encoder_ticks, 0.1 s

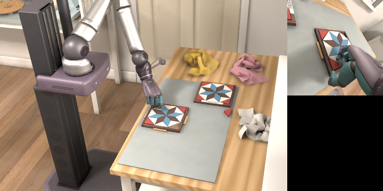R joints -72 58 -45 130 150 -1 -60, 396 65 17, 1 0 -100, 69 -72 0, 22, tips 16 21 108, 17 71 108, 6 44 69, -10 41 61, -21 40 56. Torso joints 684. Base. Camera 891 -1338 1123, -30 76 -57, 94 32 -7
1234,2711,1537,3529,3759,2041,1367,22,16,21,108,17,71,108,6,44,69,-10,41,61,-21,40,56,684,0,0,2048

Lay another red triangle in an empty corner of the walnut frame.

1234,2711,1537,3530,3760,2041,1366,22,16,21,107,16,72,108,6,44,70,-10,41,63,-21,39,57,684,0,0,2048
